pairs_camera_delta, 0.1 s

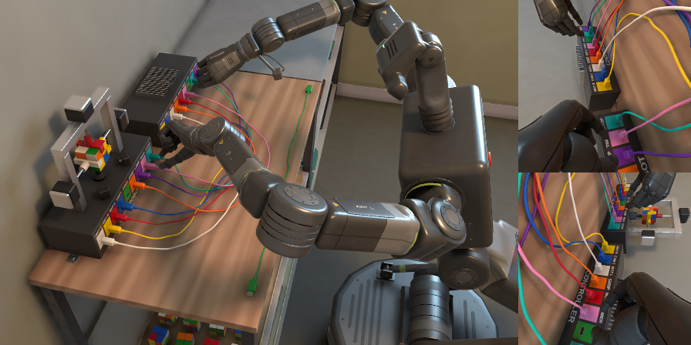R -151 -254 1458, -64 17 75, -55 57 -60, 12, tips 15 28 124, 15 66 125, 6 44 74, -10 40 66, -22 40 59. L -224 -33 1232, -75 53 39, 13 70 -70, 13, tips 15 -28 125, 15 -66 125, 6 -44 73, -10 -40 66, -22 -39 59. Base. Camera 930, 0 -71 -70

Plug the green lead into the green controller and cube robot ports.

R: position x=-12 y=-2 z=+1 rotation rx=+0.0 ry=-0.1 rz=+0.0 grip=-1 thumb thumb_x=+0 thumb_y=+0 thumb_z=+0 index index_x=+0 index_y=+0 index_z=+0 middle middle_x=+0 middle_y=+0 middle_z=+0 ring ring_x=+0 ring_y=+0 ring_z=-1 little little_x=+0 little_y=+0 little_z=+0 | L: position x=-12 y=-2 z=+2 grip=-1 thumb thumb_x=+0 thumb_y=+0 thumb_z=+0 index index_x=+0 index_y=+0 index_z=+0 middle middle_x=+0 middle_y=+1 middle_z=+1 ring ring_x=+0 ring_y=+0 ring_z=+0 little little_x=+1 little_y=+0 little_z=+0 | base forward=-10 left=+0 turn_left=+0.0
